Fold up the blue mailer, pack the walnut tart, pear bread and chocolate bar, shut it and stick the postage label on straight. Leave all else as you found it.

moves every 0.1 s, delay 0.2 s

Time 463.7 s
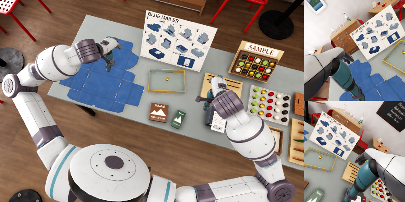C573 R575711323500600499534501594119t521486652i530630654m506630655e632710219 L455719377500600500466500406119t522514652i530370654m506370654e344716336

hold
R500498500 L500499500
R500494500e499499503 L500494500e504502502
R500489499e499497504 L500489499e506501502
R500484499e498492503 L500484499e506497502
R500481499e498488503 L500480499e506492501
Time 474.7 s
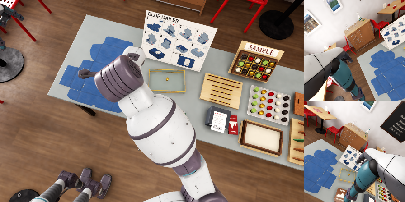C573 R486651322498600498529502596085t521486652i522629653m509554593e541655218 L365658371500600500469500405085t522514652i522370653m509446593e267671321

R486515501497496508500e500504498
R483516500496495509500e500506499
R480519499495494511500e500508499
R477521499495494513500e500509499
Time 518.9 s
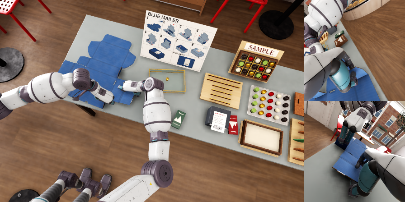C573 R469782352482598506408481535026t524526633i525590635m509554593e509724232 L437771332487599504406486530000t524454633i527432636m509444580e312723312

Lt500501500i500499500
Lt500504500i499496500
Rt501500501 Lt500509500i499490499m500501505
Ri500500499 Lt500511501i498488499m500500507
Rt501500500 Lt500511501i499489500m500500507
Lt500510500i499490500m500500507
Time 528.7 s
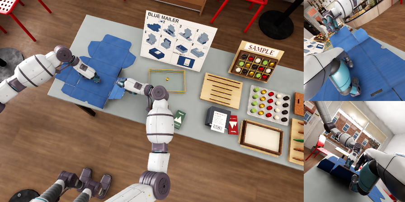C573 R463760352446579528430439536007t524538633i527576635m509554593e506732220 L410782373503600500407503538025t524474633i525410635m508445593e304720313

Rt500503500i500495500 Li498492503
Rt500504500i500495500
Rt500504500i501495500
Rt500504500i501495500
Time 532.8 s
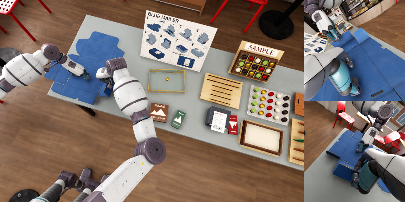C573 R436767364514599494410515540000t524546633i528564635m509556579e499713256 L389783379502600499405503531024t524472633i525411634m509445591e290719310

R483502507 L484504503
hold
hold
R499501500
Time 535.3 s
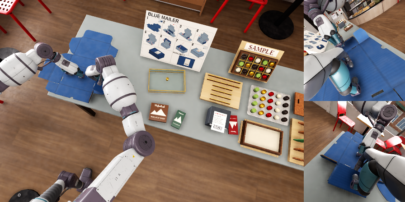C573 R421772369504600498407505537005t523539632i526573639m509556579e489719261 L384783380502600500405502530024t524473632i525411634m509445591e286718309

R493507503505500512500t502489499i499513498m500499509
R495505502504500510500t501484502i499509501m500500506
R497502502503500509500t501485503i499505502m500501504
R498493502502500507500t500489502m500501502
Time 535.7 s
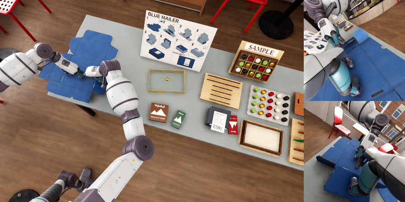C573 R417774371490599504408490537023t524527632i526587634m509554589e487724257 L384783380502600499405502530024t524473632i525411634m509445591e286718309

R499481502502500506500t500495501e506497498
R501468501501499503500
R503461501500498500500t499501501 L500505499
R502459501499497498500t499502501 L495487498
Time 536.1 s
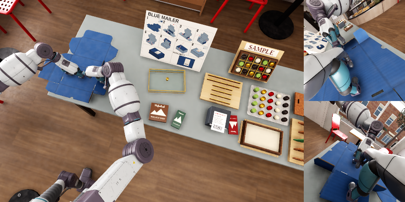C573 R416768371482598507409480536038t524514635i525590635m509555592e490724256 L384783380502600499405502530024t524473632i525411634m509445591e286718309

R499461501498498498500t499506501m500500501 L487467497500499499500
R485467504499498497500t500507501 L470462495499499494500t500501500m500500502
R470478507499498496500t500506500 L453475489496500489500
R458495510498498496500t500504498 L442488487495500485500e453499473
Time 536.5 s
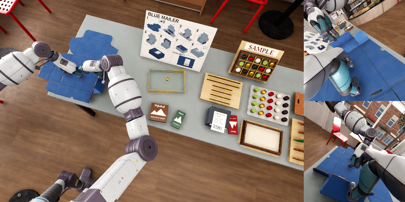C573 R417751372484599505407483534034t524517636i525590635m509555593e491717260 L380774380503600500404503529025t524473633i525410635m509445591e278715308

R457507513498499496500t501503497 L440493488495500484500e455499471
R465524511498499496500t501503497 L442500485495500484500e461501469
R476534507499499496500t500503499 L446508481495500485500
R487541503499498496500t500503499 L449516477495500485500
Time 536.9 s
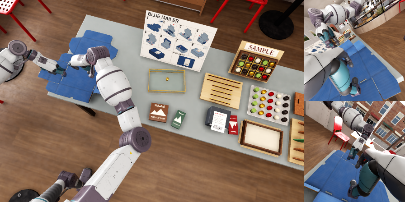C573 R400750376490599502406489532029t524523634i525590635m509555593e480715270 L357768375524597494407524528025t524474633i525410635m509445593e259715296

R494546500499498496500e487509501 L454522476495500486500
R497547500499499496500e489509499 L471517484496500491500
R499546500499499496500e488510498 L489508494
R500540500500499498500e488510497 L500502499499501500500
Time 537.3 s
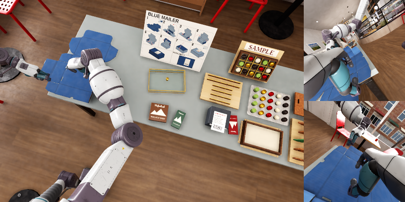C573 R395770377497600500404497529026t524526633i525590635m509555593e474718272 L337774366544589488415545526026t524474633i525410635m509445593e250718284

R501535499e491510496
R501525499 L501501499
R500515499
R500513498
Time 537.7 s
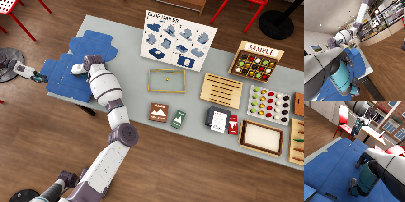C573 R395783377498600499404498529025t524526633i525590635m509555593e469722271 L337775366544589487415546526026t524474633i525410635m509445593e251718284

R500515499t500500501
R500516499
hold
Ri500501503
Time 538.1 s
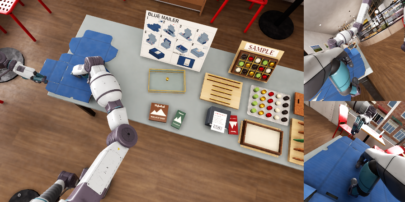C573 R395783377498600500404498529025t524526632i525590633m509555593e469722271 L337774365544589487415545526025t524474633i525410635m509445593e251718284

hold
Rt500502501i500499501m500500498
Rt500503501i500498501m500499496
L500501504
Rt500502501m500500496 L500501505
Rm500500496
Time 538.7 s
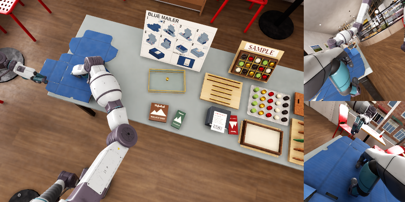C573 R395784377498600500404498529024t524528632i525589633m509554590e469722272 L337775365543589487415545526025t524474633i525410635m509445593e251718284

Ri500499502m500500496
Rt500500502m500500496
Ri500500502
Rm500501500 L500503502
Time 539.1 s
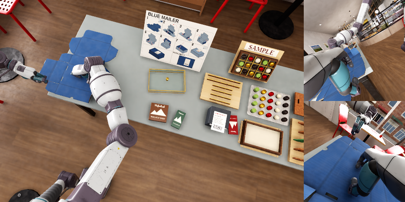C573 R395784377498600500404498529022t524529631i525589633m509554585e469722272 L337775366544589487415545526025t524474633i525410635m509445593e251718285

Rt500499502m500500502 L501512501
Rt500498502i500501502m500500503 L503520500
Rm500500503 L504524500
Rm500500503 L506520500500499500500
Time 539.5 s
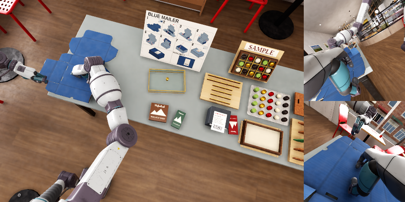C573 R395784377498600500404498529022t524529631i525589633m509554586e469722272 L338779366544589487415546526026t524474633i525410635m509445593e253720284

Rm500500503 L512512498
Rt500499502 L519504496e502502500
L523501495
L521498497
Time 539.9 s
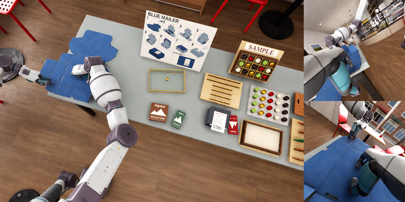C573 R395784377499600500404499529023t524528631i525589633m509554589e469722272 L341784365544589487415546525026t524474633i525410635m509445593e255723284

Rm500500499 L513492498
L505484500
L503480501
L505481500
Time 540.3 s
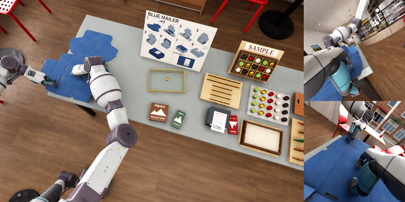C573 R395784377498600500404498529023t524529631i525589633m509554589e469722272 L348781363543589487414545525026t524474633i525410635m509445593e255722284

L507481500
L509483500
L512484499e497494504
L514486498499500498500
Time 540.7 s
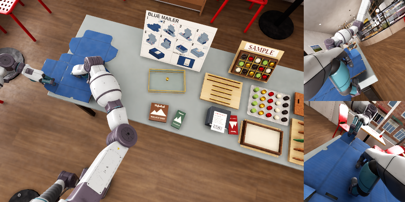C573 R395784377498600500404498529023t524529631i525589633m509554589e469722272 L351773362543589488415545525026t524474633i525410635m509445593e253720284

L516488497498500494500t500499500
L519493496497500491500
L521499496497500492500
L521504496498500494500
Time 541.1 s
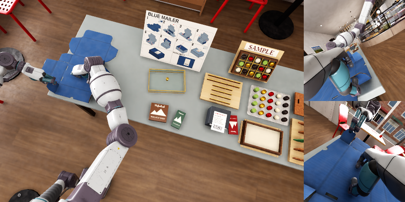C573 R395784377498600500404498529023t524529631i525589633m509554589e469722272 L358766359550586486418552524025t524474633i525410635m509445593e254721284

L520509497
L517513497500500500500
L515516498500500502500
L513517498501500504500
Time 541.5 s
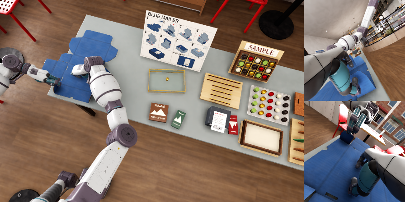C573 R395784377498600500404498529023t524529631i525589633m509554589e469722272 L365768357554583484421556523025t524473633i525410635m509445593e258726284

L510517499502500506500e503499504
L508515500502500507500t500501500e501496505
L506512500502500509500
L501505501502500509500
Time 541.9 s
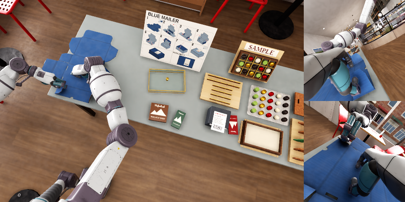C573 R395784377498600500404498529023t524529631i525589633m509554589e469722272 L370775356547587486416549525025t524473633i525410635m509445593e260726285

L490484506502498505500
L478469514
L469471525500497499500
L467484535499497499500e497487510
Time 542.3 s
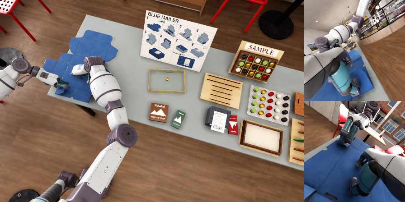C573 R395784377498600500404498529023t524529631i525589633m509554589e469722272 L368772357540591490412541525025t524474633i525410635m509445593e256721287

L471495544498497499500e509492517
L478499551499498499500e519495523
L485503553499498499500e528497528
L491504555500497500500e534495532
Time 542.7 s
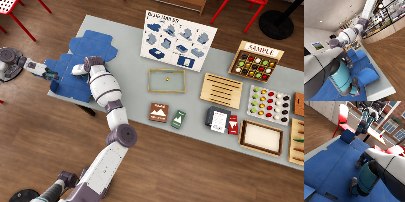C573 R395784377498600500404498529022t524529631i525589633m509554589e469722272 L355765375542590490412543521025t524474633i525410635m509445593e259717293

L496505556500497500500e540492534
L499506556500497500500
L500506554500497500500
L501506550501497501500
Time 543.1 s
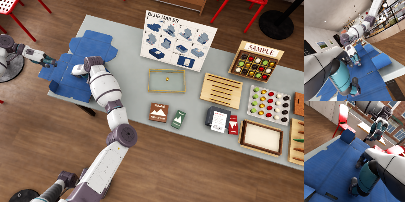C573 R395784377499600500404498529022t524529631i525589633m509554589e469722272 L352766397544589491413545517025t524474633i525410635m509445593e276715307

L501510537501497501500
L502515524
L501519518
L502517516500499501500
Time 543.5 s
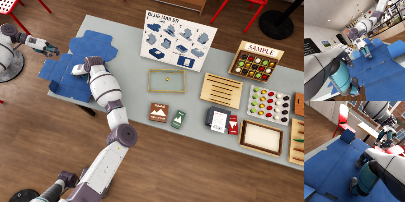C573 R395784377498600500404498529022t524529631i525589633m509554589e469722272 L353769413546589492413546514025t524474633i525410635m509445593e296707319

L502512511e546470522
L503507505e525482511
Le508494503
hold
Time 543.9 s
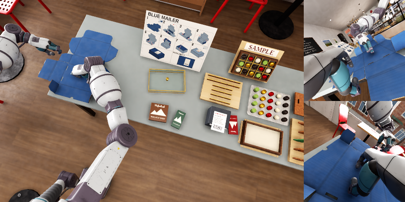C573 R395784377498600500404498529022t524529631i525589633m509554589e469722272 L353773417546588493413547513025t524474633i525410635m509445593e313697327

hold
hold
hold
L500503501
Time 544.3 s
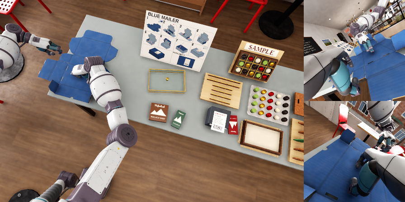C573 R395784377498600500404498529022t524529631i525589633m509554589e469722272 L353773417545589493412546514025t524474633i525410635m509445593e313697328

L500504501
hold
hold
hold
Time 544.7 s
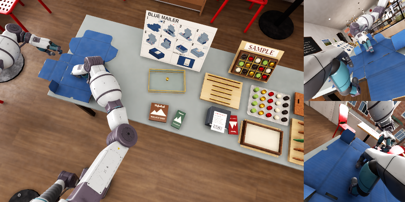C573 R395784377498600500404498529022t524529631i525589633m509554589e469722272 L353773416545589493412546514025t524474633i525410635m509445593e313697328

L501512504500495502500e480519488
L502522506500491503500e467532479
L500528505500489503500e469533478
L502527506501488503500e477528481
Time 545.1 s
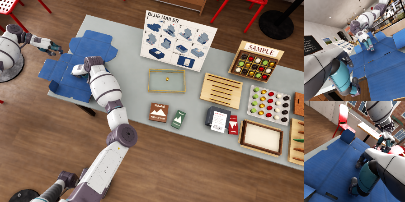C573 R395784377498600500404498529022t524529631i525589633m509554589e469722272 L354777417543590496410543508025t524474633i525410635m509445593e307703324

L509519504501491502500e482522483
L517509499
L523504496
L522502496
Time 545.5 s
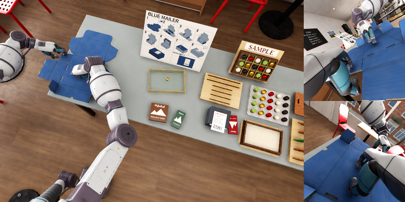C573 R395784377498600500404498529022t524529631i525589633m509554589e469722272 L357784418540592500408540498025t524474633i525410635m509445593e300712318

L515496498
L508487500
L504482501500501499500
L505482499500503500500
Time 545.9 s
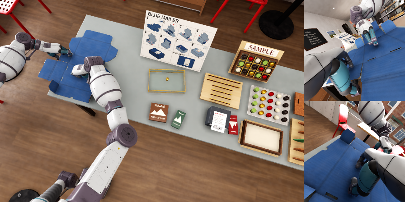C573 R395784377498600500404498529022t524529631i525589633m509554589e469722272 L364780416540592501408540498026t524474633i525410635m509445593e297715315

L507482499500503500500
L508482500
L509485499499501497500t500499500
L512486498499500494500
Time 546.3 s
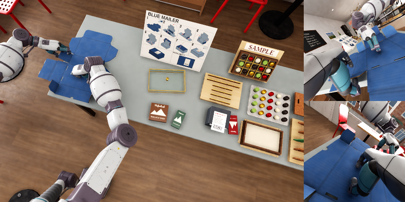C573 R395784377498600500404498529022t524529631i525589633m509554589e469722272 L367772415540591500409540501026t524474633i525410635m509445593e294714315

L515489497500500491500e498505496
L517490496500500489500
L519496496500500490500
L522503495500500493500
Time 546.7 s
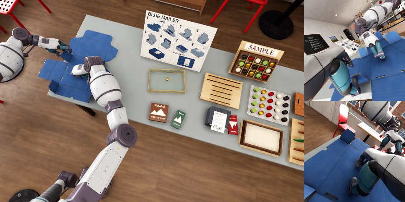C573 R395784377499600500404499529022t524529631i525589633m509554589e469722272 L374766413552585500415552501026t524474634i525410635m509445593e293715313

L521509496
L519512497
L516516497499500501500
L513518498499500503500
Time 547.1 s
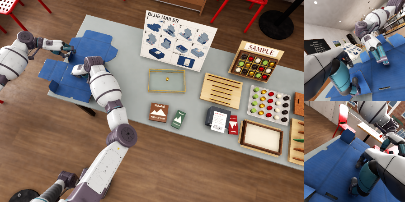C573 R395784377498600500404498529022t524529631i525589633m509554589e469722272 L382769410555583500417555501025t524473633i525410635m509445593e297719312

L510518499500500505500
L509517500500500507500
L507515500500500509500t500501500
L505510501500500510500
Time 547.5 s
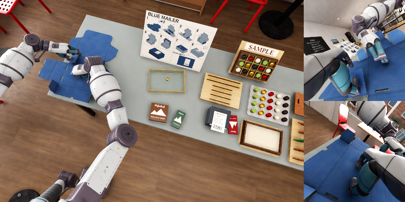C573 R395784377498600500404498529022t524529631i525589633m509554589e469722272 L386776409548588500412548501025t524473633i525410635m509445593e300720312

L494492503500501508500e488489505
L480472505e477485505
L463468504500502500500e470485500
L451479499499503499500
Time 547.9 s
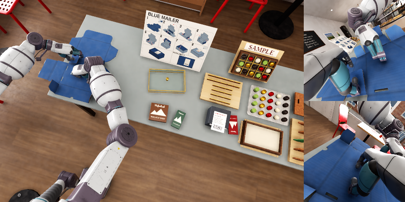C573 R395784377498600500404498529022t524529631i525589633m509554589e469722272 L383772410540592500408540502025t524474633i525410635m509445593e295716314

L445491493499503499500
L445497490
L445499488499503500500
L445499488499503500500e468493487
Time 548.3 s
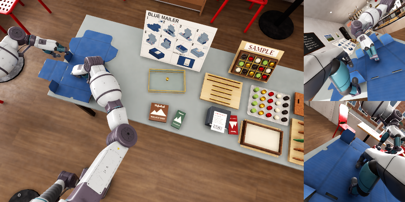C573 R395784377498600500404498529022t524529631i525589633m509554589e469722272 L361765407540591499409540505025t524474633i525410635m509445593e281714310

L446505488499503500500e471494488
L447514487499503500500e477497488
L451525488499503500500e485501490
L455530490499502500500
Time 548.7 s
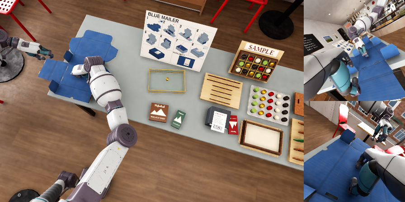C573 R395784377498600500404498529022t524529631i525589633m509554589e469722272 L336768401540591497409541509025t524474633i525410635m509445593e268712304

L471526493
L488512498
hold
hold
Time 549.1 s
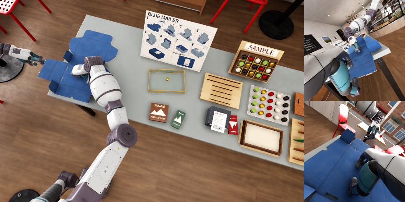C573 R395784377499600500404499529022t524529631i525589633m509554589e469722272 L326775399541591496409541510025t524474633i525410635m509445593e266713302

L500512501499503500500t500499500i500501500
L498521501499505499500t500496500i500504500
L498526501499505498500t500495500i500505500
L499523501499505498500t500499500i500501500
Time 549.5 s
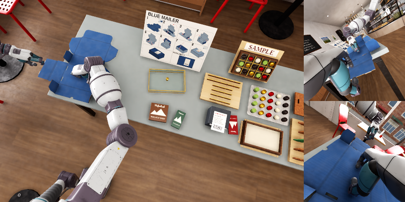C573 R395784377498600500404498529022t524529631i525589633m509554589e469722272 L325779398541591494410542513024t524473633i525411635m509445593e270714304

Rm500500501 L508516498t500497499i500503499m500500498
L518507497t500501500i500501500m500501500
L521503495t500498500m500501500
L520500496500500500500t500498500i500503500m500500499
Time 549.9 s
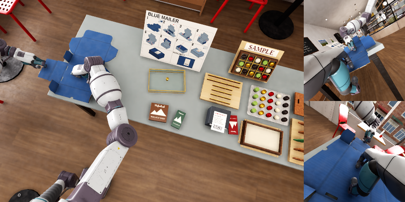C573 R395784377499600500404499529022t524529631i525589633m509554589e469722272 L328785397543590491412544517018t524469633i525415635m509446592e276715306

L512490498499501496500t500494498i501507498m500500496
L505478501499502492500i501506498e497495501
L502469502498501490500t500498500i500502500m500500496
L503466501498500491500t500503502i499495502m500500504
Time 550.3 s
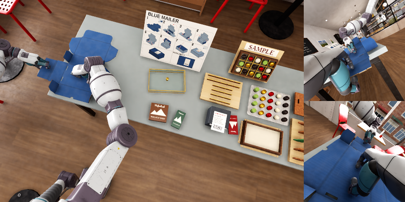C573 R395784377498600500404498529022t524529631i525589633m509554590e469722272 L334778395548587490415550518011t524465631i526421633m509446589e275716305

L507467499498500491500t500504502i499494502
L512468499498500492500t500504501
L516473498498500494500
L516479497
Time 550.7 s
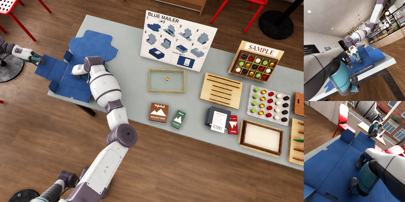C573 R395784377498600500404498529022t524529631i525589633m509554590e469722272 L338763394558581488421559516018t524470634i525416635m509446593e271716303

L510489499499500498500
L504497501t500499500
hold
Lt500498499
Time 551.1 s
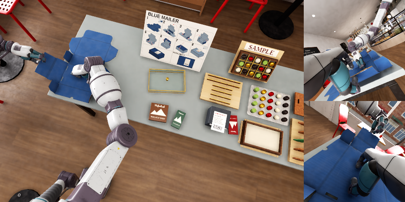C573 R395784377498600500404498529022t524529631i525589633m509554590e469722272 L341758393560579487422561516019t524470634i525415635m509446593e270716302

Lt500499499i500502500
Li500505500
hold
Li501505500
Li501505500
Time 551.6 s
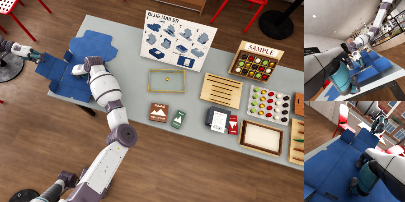C573 R395784377498600500404498529022t524529631i525589633m509554590e469722272 L342758393560579487423561516016t524470633i526419635m509446593e270716302

Li501505500
Li500505500
Li500505500
Li500505500
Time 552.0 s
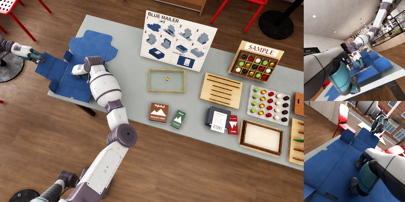C573 R395784377498600500404498529022t524529631i525589633m509554590e469722272 L341758393560579487423561516014t524470633i527425635m509446593e270716302

Li501505500
Li501505500
Li501505500
Lt500498499i500501499m500500499
